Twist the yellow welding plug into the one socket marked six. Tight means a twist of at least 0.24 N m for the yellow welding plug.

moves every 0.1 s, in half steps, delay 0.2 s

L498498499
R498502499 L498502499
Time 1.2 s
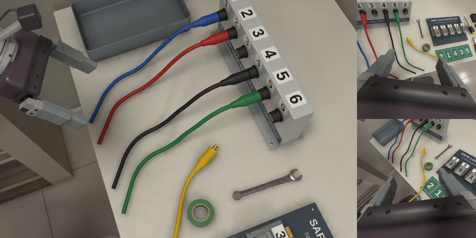C566 R476643242517561577597505474094e458539196 L459636320568573493499492400094e411528306

R498510499e500512500 L500510500e500512500
R498522499e498524499 L500522500e500524500
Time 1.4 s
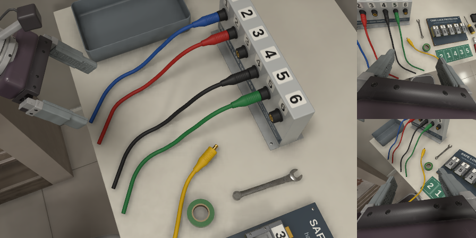C566 R476644242517561577597505475094e458540196 L458635320568573493499492400094e410528305

R500534500e500536500 L499534497e499536497
R501544498e503544499 L499544497e502544504
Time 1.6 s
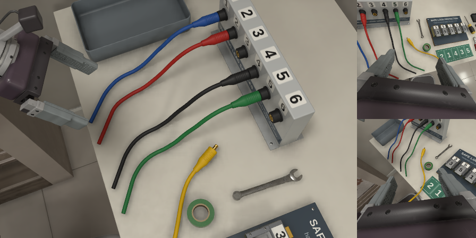C566 R476646242517561577597505475094e458542196 L459638320568573493498492400094e411530306

R500552500e507554500 L500552500e503552509
R498552499e504552501 L500552500e503550507
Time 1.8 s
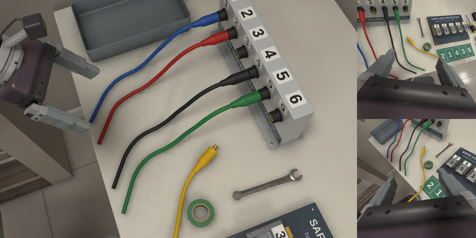C566 R476651242517561577597505475094e459547196 L459643320568573494499492400094e411535306

R498548499e502548501 L500548500e502548501
R499544497e498546499 L498544499e499546497
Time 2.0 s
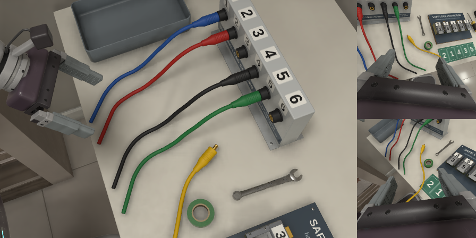C566 R476656242517561577597505475094e460552196 L459649320568573493498492400094e411540307

R498546499e500548500 L498546499e500548500
R498546499e500548500 L498546499e500548500
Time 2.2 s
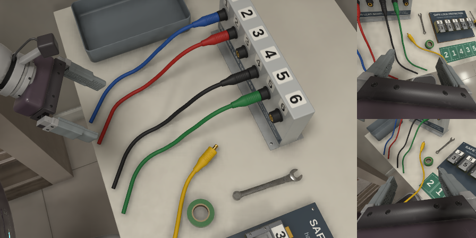C566 R476660242517561577597505475094e460555196 L459652320568573493498492400094e411543307

R500544500e500546500 L500544500e499546497
R500544500e497544501 L500542500e499544497
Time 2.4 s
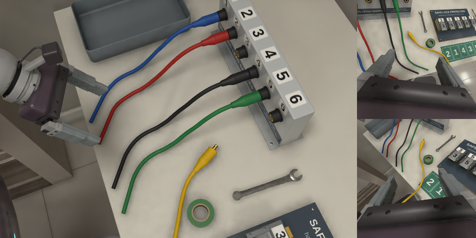C566 R476665242517561577597505475094e460560196 L459657320568573493498492400094e411548307

R500546500e500548500 L498546499e502546501
R498544499e500546500 L498546499e500546500
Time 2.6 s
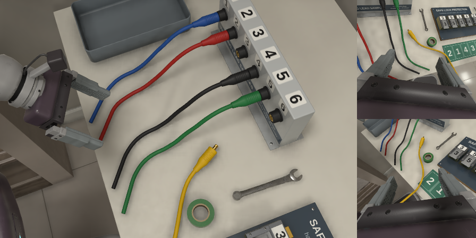C566 R476670242517561577597505475094e460565196 L459662320568573493499492400094e411553307

R498544499e500546500 L500544500e500546500
R498544499e498546499 L500542500e499544497
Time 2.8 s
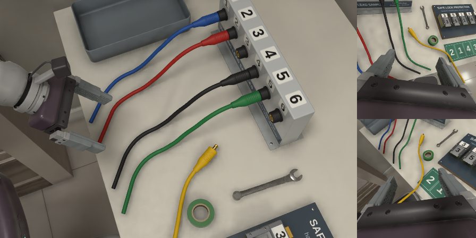C566 R476675242517561577597505475094e460570196 L458667320568573493498492400094e411557307

R501544498e498546499 L498544499e499546497
R501546498e500546500 L498546499e500548500
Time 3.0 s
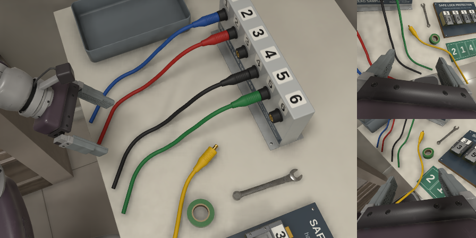C566 R476681242517561577597505475094e460577196 L459673320568573493498492400094e411564307

R500542500e497544501 L499542497e499544497
R498534499e493536500 L501534498e497538491
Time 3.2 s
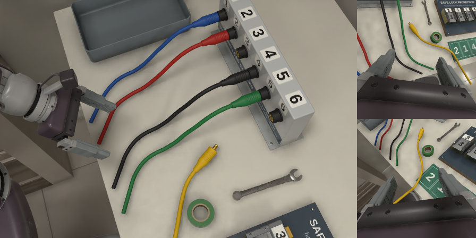C566 R476684242517561577597505475094e459579196 L458676320568573493499492400094e411567307

R498522499e490524500 L500522500e495526489
R498510499e493512500 L498510499
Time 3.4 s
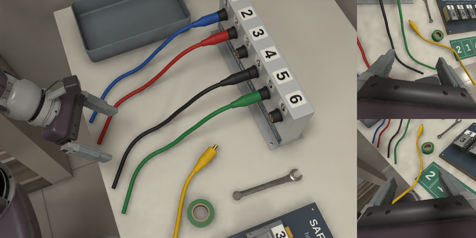C566 R476689242517561577597505475094e459585196 L459682320568573494499492400094e411574306

hold
hold
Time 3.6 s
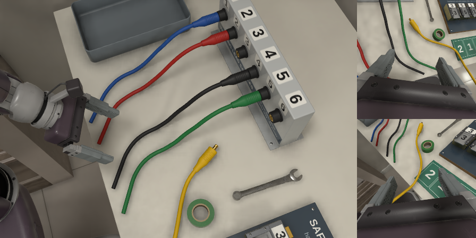C566 R476691242517561577597505474094e458587196 L459683320568573494499492400094e410575305

hold
hold
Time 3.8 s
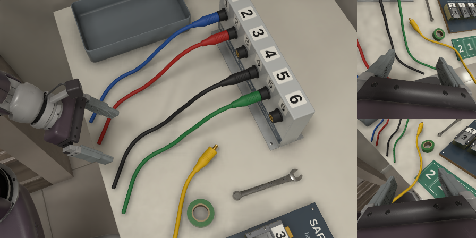C566 R476691242517561577597505475094e458587196 L459683320568573493499492400094e410575305

L498510496497498508460
L497520493493496517460
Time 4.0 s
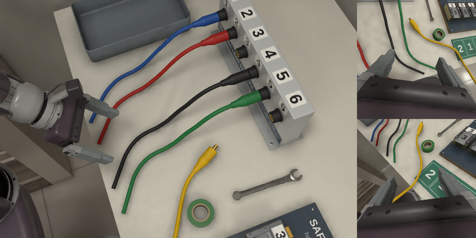C566 R476691242517561577597505475094e458587196 L459683320568573493499492400094e410575305

L495530489489492524460
L495538487487490530476
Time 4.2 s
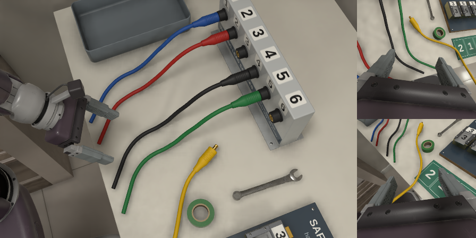C566 R476691242517561577597505474094e458587196 L458684320566575493500491400076e411575305

L495540487488488535500
L495538489492488536500
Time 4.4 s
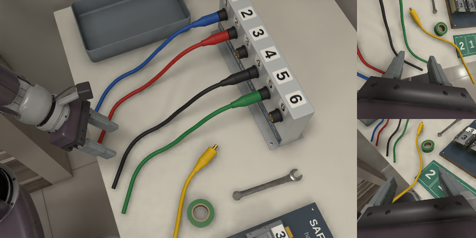C566 R476691242517561577597505474094e458587196 L458688319559580491504486401038e413575306

L493536493497484537500e538506497
L493534495501482534500
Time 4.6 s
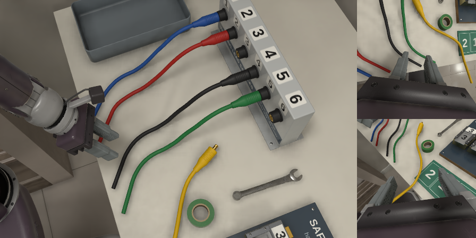C566 R476691242518561577597505474094e458587196 L458692317549587490510483402037e417575308

L498528499507480532500
L503522502511478530500
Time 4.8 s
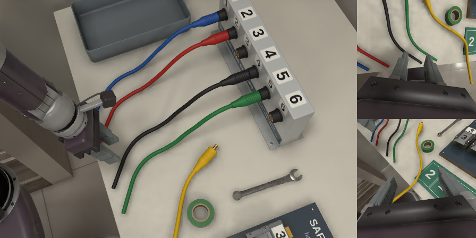C566 R476691242517561577597505474094e458587196 L457696317538592492518484403037e421576308

L508518503516476526500
L512516503520476524500
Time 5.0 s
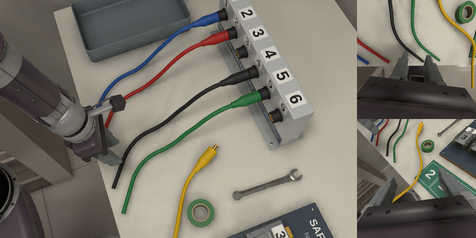C566 R476691242518561577597505474094e458587196 L458700317525597498529491405037e428577307

L518510505525476517500
L525504505526474511500
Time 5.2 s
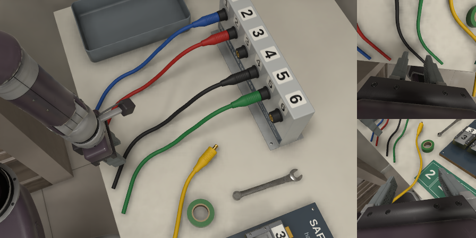C566 R476691242517561577597505474094e458587196 L459702317516598507538500408037e432578304

L534500504529476500500
L541500504531478494500
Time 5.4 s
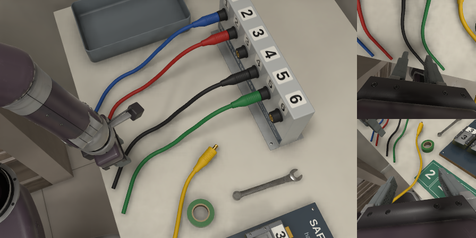C566 R476691242517561577597505474094e458587196 L461702318512598514544508411037e433580301

L547498503531480487500e502532465
L550496501530480482500
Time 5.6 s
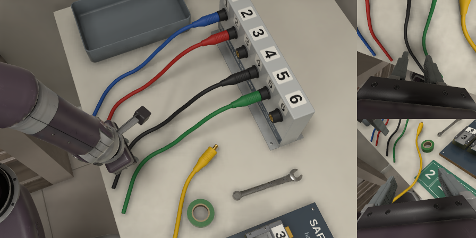C566 R476691242517561577597505475094e458587196 L466703318510595529554519418037e432585294

R500500500e500500500 L554498498524484475500e509530472
L558498496520488470500
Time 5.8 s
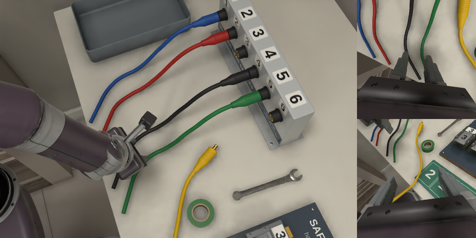C566 R476691242517561577597505475094e457587196 L471702318513591539561524424037e434588291

Re504502501 L558500494514492466500e505530482
L557500491509494462500
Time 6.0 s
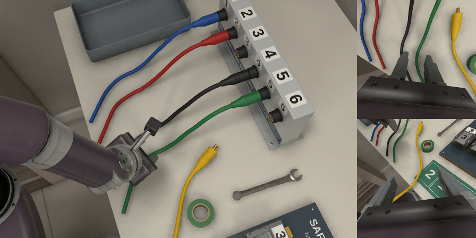C566 R476691242517561577597505474094e457587196 L476702318518587545566524428037e434589290

L556502490507496461500
L556502490507498461500e513532487
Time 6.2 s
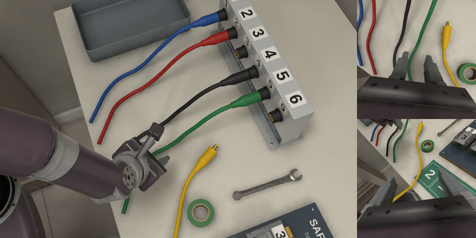C566 R476691242517561577597505474094e457587196 L482702317527582550570519431037e435593288

Re509500501 L561510493505500465500e531536490
L567522498503500471500
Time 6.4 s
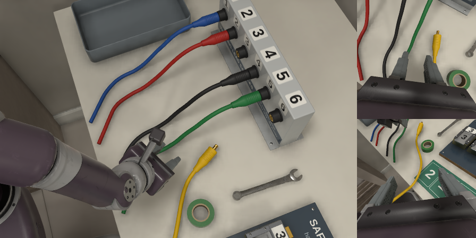C566 R476691242517561577597505474094e458587196 L490702316539574554574509433037e436598286

L560532505502500482500
L545530509
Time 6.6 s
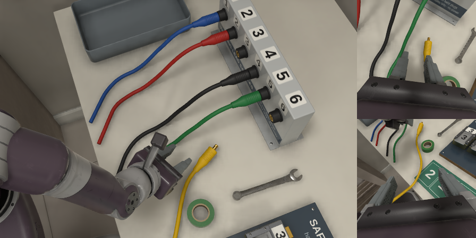C566 R476691242517561577597505474094e459587196 L497705315547569555575502434037e440603285

L522520507
hold
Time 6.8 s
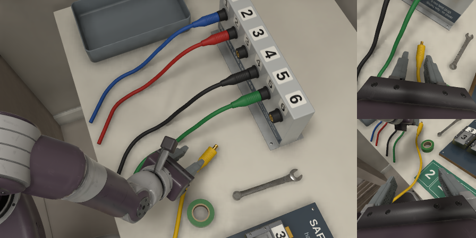C566 R476691242517561577597505474094e459587196 L501707316549567556575500434037e442605285

hold
hold
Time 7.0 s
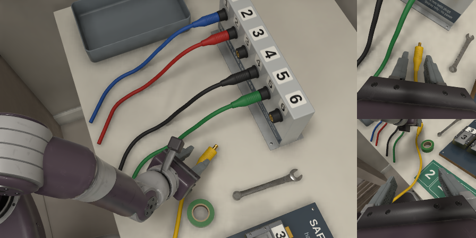C566 R476691242517561577597505474094e459587196 L503709317549567556575500434037e444608285

hold
hold
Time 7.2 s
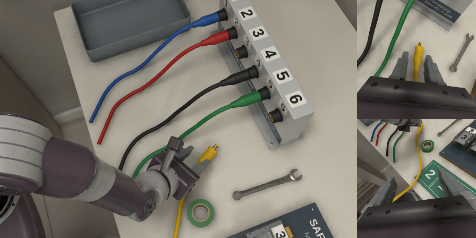C566 R476691242517561577597505475094e459587196 L503709317549567555575500434037e444608285

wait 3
L512510508499500494500
L524522514500500490500
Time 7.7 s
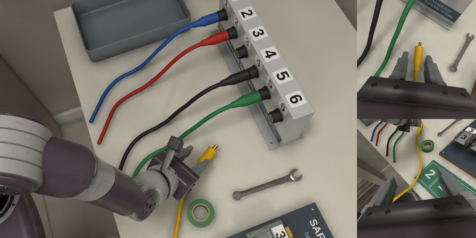C566 R476691242517561577597505475094e459587196 L503709317549567555575500433037e444608286

L526534515498500492500
L520536514499500494500
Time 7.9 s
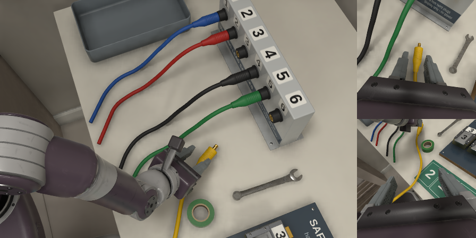C566 R476691242517561577597505474094e459587196 L506711318551566555575497434037e445611287

L512532511
L504524508
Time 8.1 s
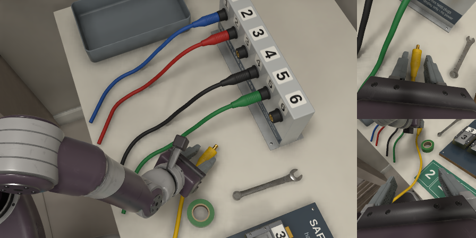C566 R476691242517561577597505474094e459587196 L508714319552565555575496434037e447614287

L501514503
hold
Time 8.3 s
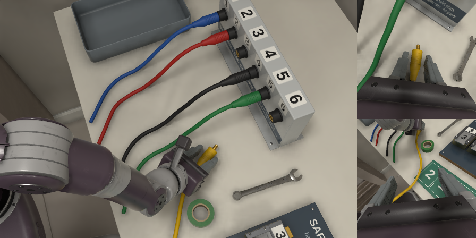C566 R476691242517561577597505474094e459587196 L509718320553565555575495434037e448617288

hold
hold
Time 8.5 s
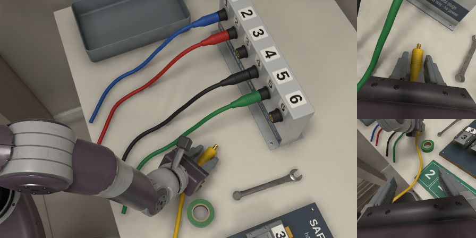C566 R476691242517561577597505475094e459587196 L509719321553565555575495434037e449619288

L498498499500500500463
hold
hold
